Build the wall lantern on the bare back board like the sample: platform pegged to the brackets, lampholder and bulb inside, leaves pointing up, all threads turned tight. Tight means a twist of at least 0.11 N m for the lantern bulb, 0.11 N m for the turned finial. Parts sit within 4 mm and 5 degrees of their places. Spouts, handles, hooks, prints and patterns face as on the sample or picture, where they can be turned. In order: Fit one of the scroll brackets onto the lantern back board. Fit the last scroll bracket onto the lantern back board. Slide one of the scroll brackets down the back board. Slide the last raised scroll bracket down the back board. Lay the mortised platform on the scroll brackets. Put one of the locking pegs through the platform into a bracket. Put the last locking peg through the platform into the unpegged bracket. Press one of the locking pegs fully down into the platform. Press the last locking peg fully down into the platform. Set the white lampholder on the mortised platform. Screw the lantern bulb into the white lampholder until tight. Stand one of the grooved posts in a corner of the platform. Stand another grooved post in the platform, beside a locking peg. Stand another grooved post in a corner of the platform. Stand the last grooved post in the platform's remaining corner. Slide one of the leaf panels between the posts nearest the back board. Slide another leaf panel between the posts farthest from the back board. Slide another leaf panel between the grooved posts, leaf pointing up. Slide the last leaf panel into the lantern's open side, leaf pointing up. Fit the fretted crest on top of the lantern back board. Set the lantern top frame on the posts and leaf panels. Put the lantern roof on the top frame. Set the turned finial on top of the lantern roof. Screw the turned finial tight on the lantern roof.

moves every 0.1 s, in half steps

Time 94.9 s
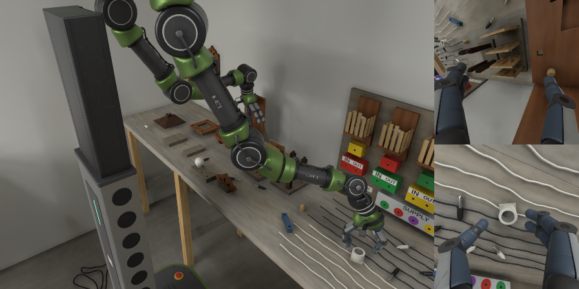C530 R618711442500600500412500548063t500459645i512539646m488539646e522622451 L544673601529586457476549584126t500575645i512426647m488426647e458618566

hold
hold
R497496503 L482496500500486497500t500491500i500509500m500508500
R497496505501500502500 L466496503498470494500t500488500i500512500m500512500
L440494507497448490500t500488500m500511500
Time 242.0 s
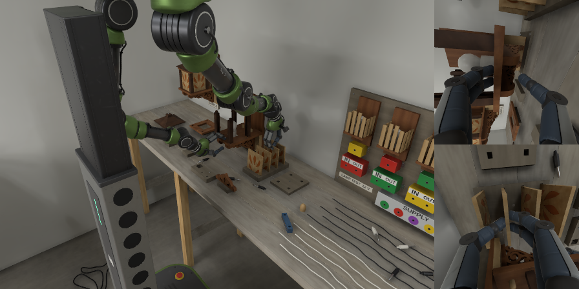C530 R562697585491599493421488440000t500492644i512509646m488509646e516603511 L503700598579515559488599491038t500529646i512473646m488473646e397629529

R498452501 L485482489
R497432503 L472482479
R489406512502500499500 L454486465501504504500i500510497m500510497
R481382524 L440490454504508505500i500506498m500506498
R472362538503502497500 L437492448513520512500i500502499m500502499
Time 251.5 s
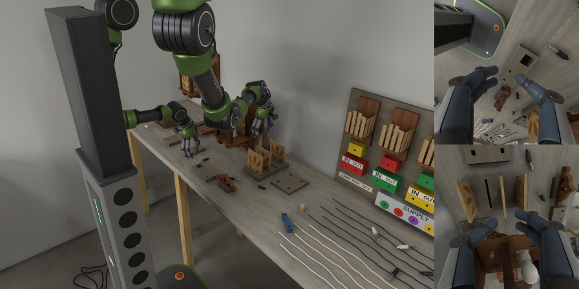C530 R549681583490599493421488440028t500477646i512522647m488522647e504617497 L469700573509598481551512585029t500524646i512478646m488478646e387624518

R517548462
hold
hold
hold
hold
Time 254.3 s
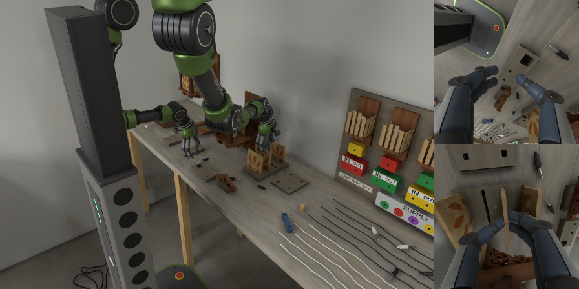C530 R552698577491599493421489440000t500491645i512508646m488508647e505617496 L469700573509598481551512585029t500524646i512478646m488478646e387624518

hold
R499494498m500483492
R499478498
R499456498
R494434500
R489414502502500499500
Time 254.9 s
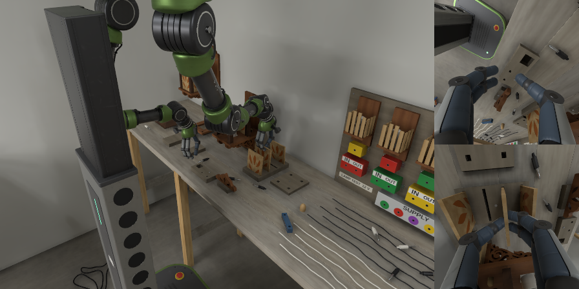C530 R552695578491599493421489440000t500491645i512508646m488508647e505618495 L469700573509598481551512585029t500524646i512478646m488478646e387624518

R474392509
R460372518503502497500
R448360529
R442356534
R437356541500500497500
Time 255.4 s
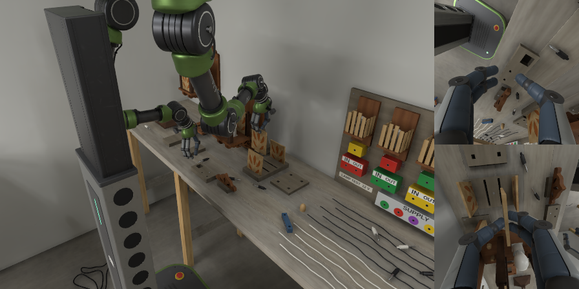C530 R546673581492600495420491441000t500491645i512508646m488508647e501619494 L469700573509598481551512585029t500524646i512478646m488478646e387624518

R436356545500500497500
R429358550
R426362552502502499500
R415370554502502499500
R405380552503502497500
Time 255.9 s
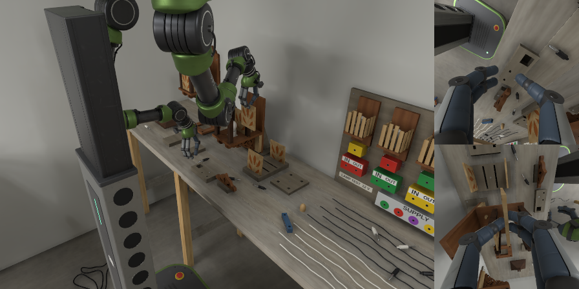C530 R532644591494600496420493441000t500491645i512508646m488508647e498614504 L469700573509598481551512585029t500524646i512478646m488478646e387624518

R390394550
R379412540
R380440529
R394468517
R424500507
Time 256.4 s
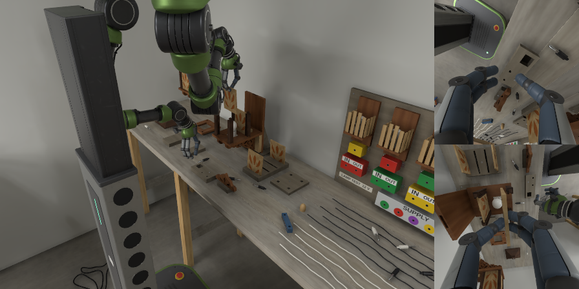C530 R510629599495600497419494441000t500491645i512508646m488508647e490609513 L468700573509598481551512585029t500524646i512478646m488478646e387624518

R454518502
R479522497
hold
R497506497
hold
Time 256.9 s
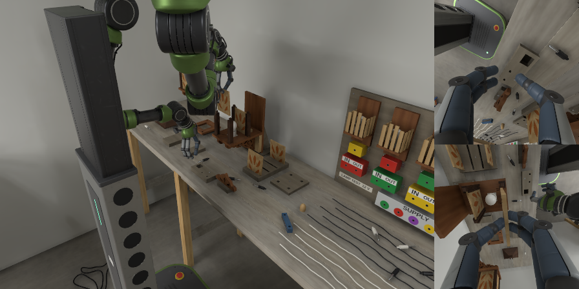C530 R505631600495600497419494441000t500491645i512508646m488508647e487609512 L469700573509598481551512585029t500524646i512478646m488478646e387624519

hold
hold
R500498497500498503500
R502500496497498505500t500519491i500483492m500482491
R502506496495498507500
R502512496497498505500
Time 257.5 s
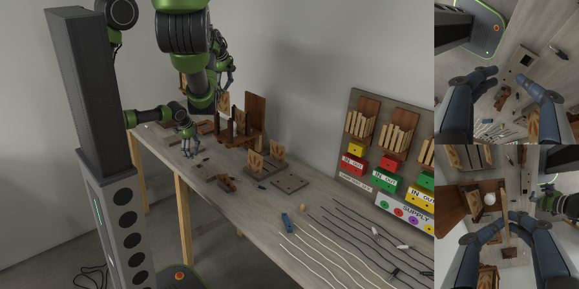C530 R505632600493600495420492441000t500491645i512508646m488508647e488609513 L469700573509598481551512585029t500524646i512478646m488478646e387624519

R500518497
R500520497
R500520497
R499520496
hold
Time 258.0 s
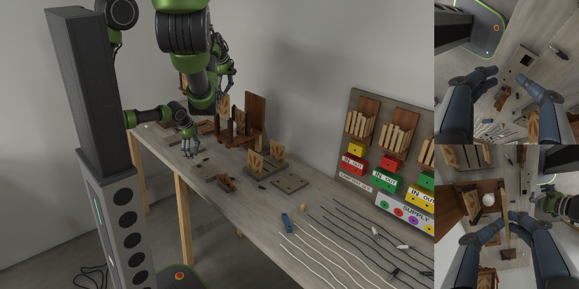C530 R505635600492600495420490440000t500491645i512508646m488508647e488610512 L469700573509598481551512585029t500524646i512478646m488478646e387624519

hold
hold
hold
hold
R500522497
R500546497
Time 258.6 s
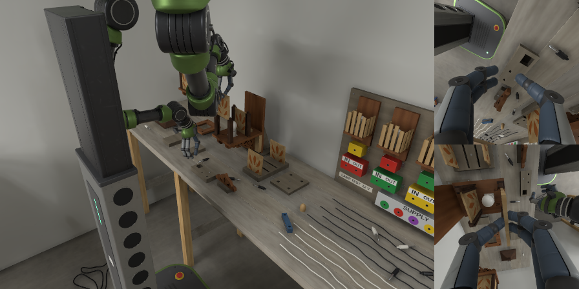C530 R505637600492600495420490440000t500491645i512508646m488508647e488610512 L469700573509598481551512585029t500524646i512478646m488478646e387624519

R500576497
R500592497
R500602497
R500604497
R499592498503500500500
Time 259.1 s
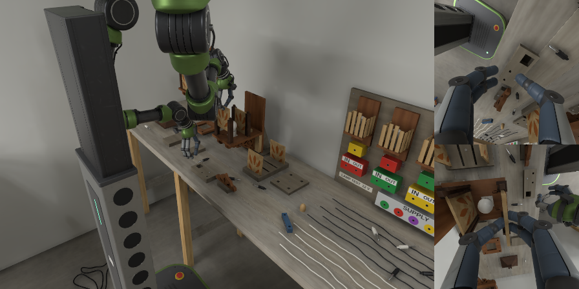C530 R505652600492599494420490440000t500491645i512508646m488508647e488613508 L469700573509598481551512585029t500524646i512478646m488478646e387624519

R497578497
R497560497
R499544496
R500526497
hold
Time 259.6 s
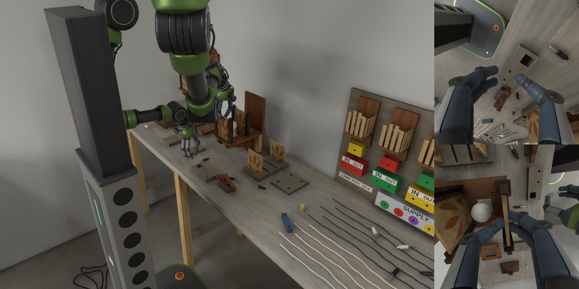C530 R505666600492600495420491440000t500491645i512508646m488508647e488614506 L469700573509598481551512585029t500524646i512478646m488478646e387624519

hold
hold
hold
R500504497t500510496i500491497m500491496
R500500497t500499500i500499500m500499500
Rt500498500i500501500m500501500
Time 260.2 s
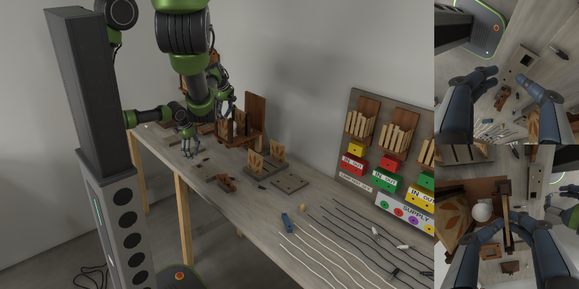C530 R505666600492600495420491440002t500489645i512509647m488508647e488614506 L469700573509598481551512585029t500524646i512478646m488478646e387624519

Rt500497500i500503500m500503500
Rt500497500i500504500m500504500
Rt500495500i500507500m500508500
Rm500506499
hold
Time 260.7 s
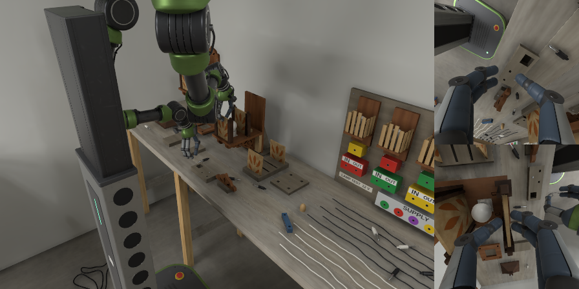C530 R505666600492600495420491440014t500484645i512515647m488515647e488614506 L469700573509598481551512585029t500524646i512478646m488478646e387624519

Ri500501500m500501500
hold
R499486498t500493500i500506499m500507500
R497464497i500506500
R500444497i500506500m500506500
R505434496
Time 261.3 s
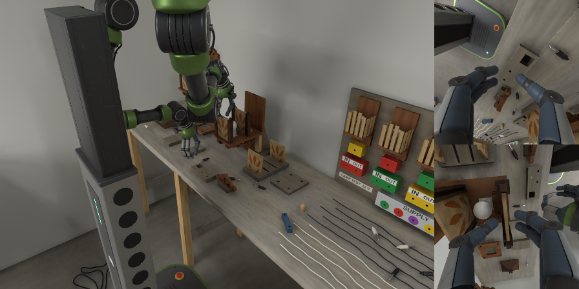C530 R505661600492600496421491440028t500477645i512521647m488522646e488614506 L469700573509598481551512585029t500524646i512478646m488478646e387624519

R523438499
R550452500497498500500
R580466492
R605476476
R612492452
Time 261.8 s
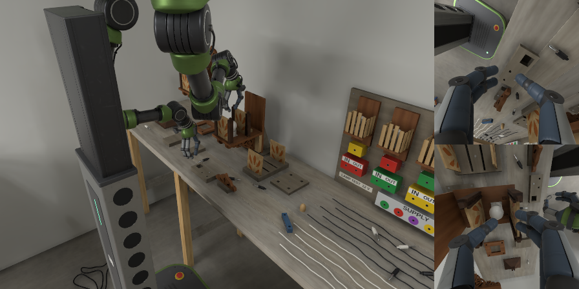C530 R514653600492599494421490440029t500476645i512522647m488522647e492612508 L469700573509598481551512585029t500524646i512478646m488478646e387624519

R602512426498500501500
R587542407
R569572399
R559598402
R551618409
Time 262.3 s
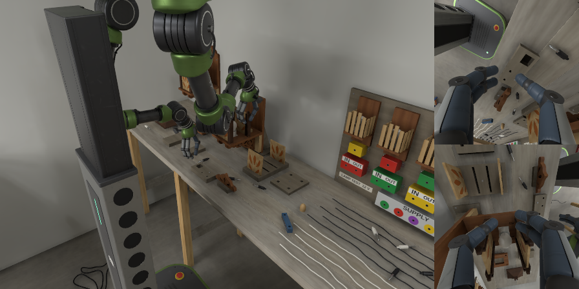C530 R532664583491599494421489440029t500476645i512522647m488522647e497619496 L469700573509598481551512585029t500524646i512478646m488478646e387624518

R547626420
R545628430
R537614442
R529594454
R521566466
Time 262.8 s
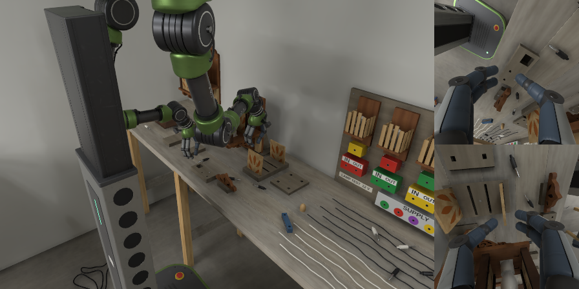C530 R540686571491599493421489440029t500476645i512522647m488522647e497624485 L469700573509598481551512585029t500524646i512478646m488478646e387624518

hold
hold
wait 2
R499500498
hold
R499510498t500504500i500495500m500495500
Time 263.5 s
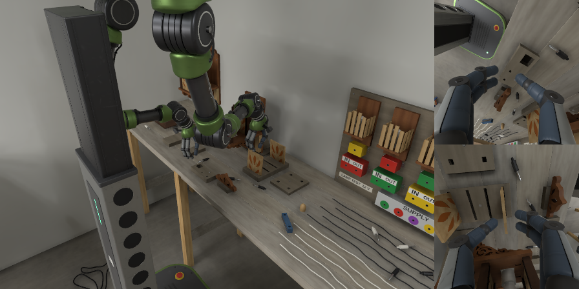C530 R541689570491599493421489440029t500476645i512522647m488522647e497625484 L469700573509598481551512585029t500524646i512478646m488478646e387624519

R500526497
R500542497t500504500i500495500m500495500
R500550497t500504500i500495500m500495500
R499542498t500504500i500495500m500495500
R499528498t500504500i500495500m500495500
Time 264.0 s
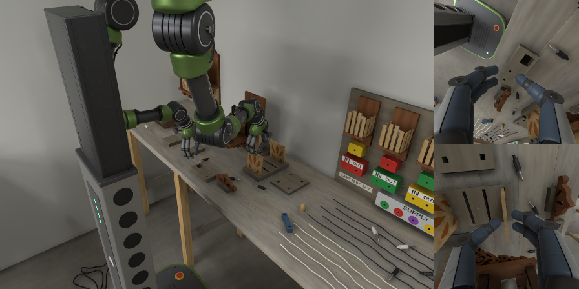C530 R542696569491599493421489440017t500482645i512516647m488516647e498624485 L469700573509598481551512585029t500524646i512478646m488478646e387624519

Rt500504500i500495500m500495500
Rt500504500i500495500m500495500
Rt500504500i500495500m500495500
Rt500504500i500495500m500495500
Rt500504500i500494500m500495500
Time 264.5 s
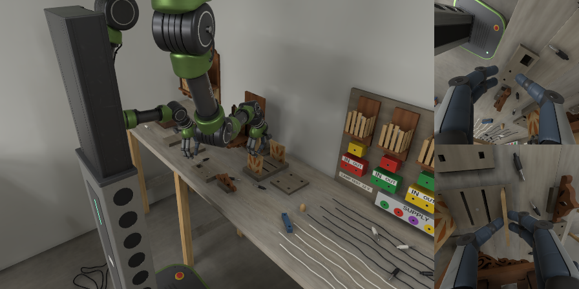C530 R541698570491599493421489440004t500487645i512509647m488509647e498624485 L469700573509598481551512585029t500524646i512478646m488478646e387624519

Rt500501500i500499500m500499500
Rt500508497i500494497m500494497
Rt500515492i500488494m500488494
Rt500520489i500484492m500484492
Ri500485492
Ri500483492m500484492
R499486498
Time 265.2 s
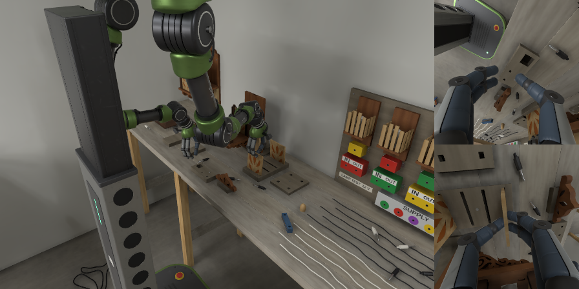C530 R541698570491599493421489440000t500490644i512507646m488507646e498624485 L469700573509598481551512585029t500524646i512478646m488478646e387624519

R499466498i500484492
R500448497504508505500
R500442494509518511500
R502442493520534520500
R502446490528548529500
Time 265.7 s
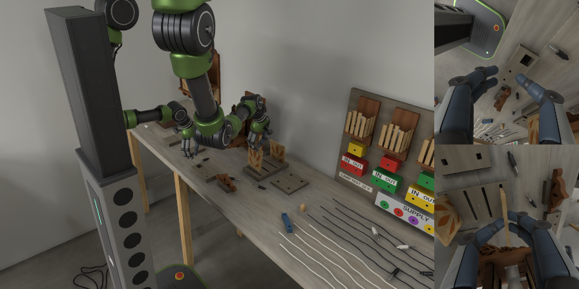C530 R541689569485599500416487447000t500490644i512507646m488507646e498625483 L469700573509598481551512585029t500524646i512478646m488478646e387624518

R504444489534560537500
R505442488537566540500
R505440485538570544500
R504440486536572545500
R504440486535572547500
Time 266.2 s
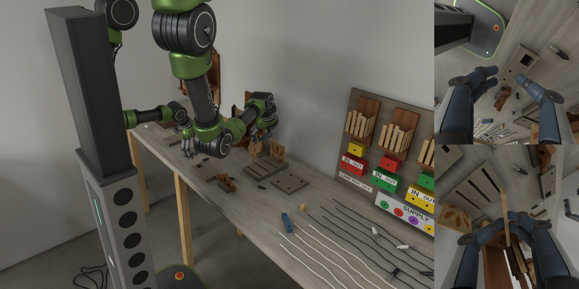C530 R542679568468590531406474479000t500490644i512507646m488507646e497628474 L469700573509598481551512585029t500524646i512478646m488478646e387624518

R504438486533572548500
R504438486532572546500
R501438486530572548500
R501438489530572548500
R499438490529574549500
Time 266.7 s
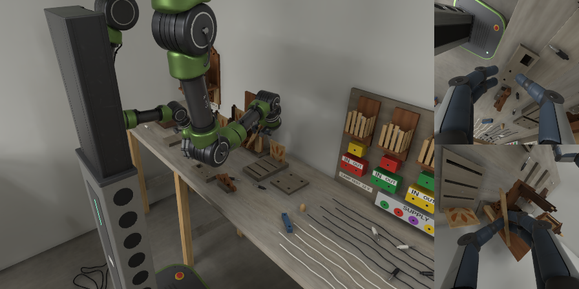C530 R543666567467566567420443518000t500490644i512507646m488507646e494630466 L469700573509598481551512585029t500524646i512478646m488478646e387624518

R501436492527574550500
R498436494524574550500
R497436497523572551500
R496438501521572553500
R493438504520574554500
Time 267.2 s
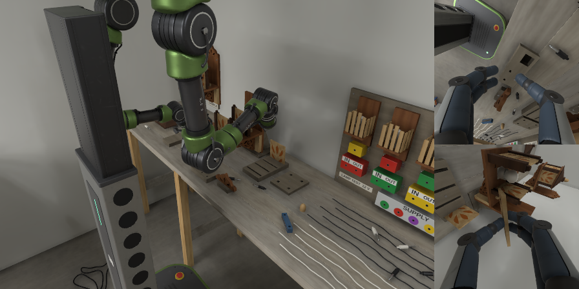C530 R543654567487546588458417537000t500490644i512507646m488507646e489631460 L469700573509598481551512585029t500524646i512478646m488478646e387624519

R491438508517574554500
R489438512516574555500
R487438516514574554500
R486440520513572555500
R482442526511572553500
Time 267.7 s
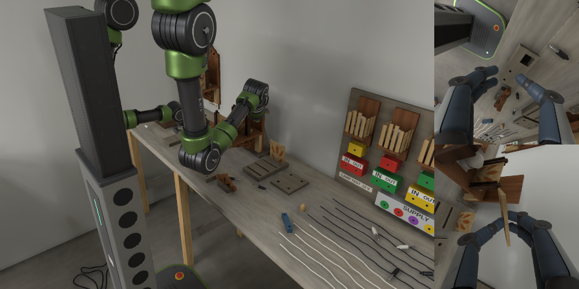C530 R542642570517538591509408537000t500490644i512507646m488507646e487631458 L469700573509598481551512585029t500524646i512478646m488478646e387624519

R481444530510570555500
R479446534507570554500
R477448538504568554500
R474450543501568554500
R469454550501568554500
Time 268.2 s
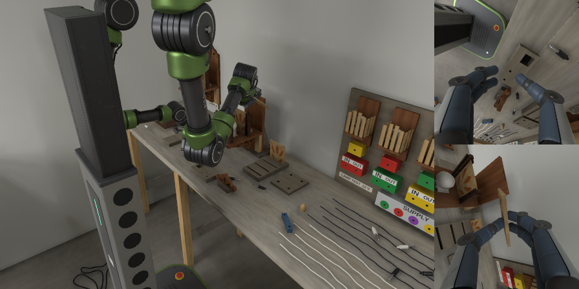C530 R539633576540545580550416522000t500490644i512507646m488507646e490630466 L469700573509598481551512585029t500524646i512478646m488478646e387624519

R465456554500568555500
R461460559498568557500
R458462565496568556500
R453466572493568559500
R449468578490570559500t500517492i500483491
